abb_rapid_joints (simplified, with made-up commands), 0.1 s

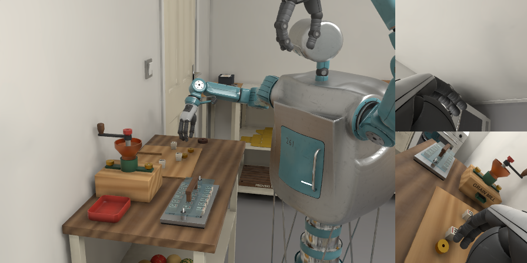R joints 130 128 -109 107 104 -79 -52, 270 -541 941, 1 1 -100, 84 55 1, 35, tips 15 22 124, 24 72 125, 7 72 125. L joints 147 41 -74 69 -90 115 -150, 451 300 1406, 0 0 -100, -100 0 0, 45, tips 15 -17 124, 21 -77 125, 4 -77 125. Torso joints 278. Base. Camera 985 899 1471, -45 -84 -30, -89 47 1
T_ROB_R: MoveAbsJ [130.2,127.7,-108.5,107.0,103.6,-78.8,-52.2], v10, fine, tool0;
T_ROB_R: g_MoveTo 35.2;
T_ROB_R: Set_thumb [14.6,21.9,124.3];
T_ROB_R: Set_index [23.6,72.1,125.5];
T_ROB_R: Set_middle [6.9,72.0,124.9];
T_ROB_L: MoveAbsJ [146.8,40.6,-73.5,69.3,-90.2,115.2,-150.1], v10, fine, tool0;
T_ROB_L: g_MoveTo 44.6;
T_ROB_L: Set_thumb [15.2,-17.2,124.1];
T_ROB_L: Set_index [21.0,-76.6,125.4];
T_ROB_L: Set_middle [4.2,-77.0,125.1];
Set_torso [278.5];
Set_base [0.0,0.0,0.0];

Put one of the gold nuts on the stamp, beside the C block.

T_ROB_R: MoveAbsJ [131.1,127.1,-111.1,99.3,106.3,-83.7,-67.0], v400, fine, tool0;
T_ROB_R: g_MoveTo 35.3;
T_ROB_R: Set_thumb [14.8,21.6,124.3];
T_ROB_R: Set_index [23.6,71.9,125.5];
T_ROB_R: Set_middle [6.9,72.1,124.8];
T_ROB_L: MoveAbsJ [146.9,40.6,-73.5,69.1,-90.3,115.2,-150.2], v10, fine, tool0;
T_ROB_L: g_MoveTo 44.7;
T_ROB_L: Set_thumb [15.4,-17.1,124.1];
T_ROB_L: Set_index [21.0,-76.4,125.2];
T_ROB_L: Set_middle [4.2,-77.4,124.9];
Set_base [0.1,0.2,0.0];
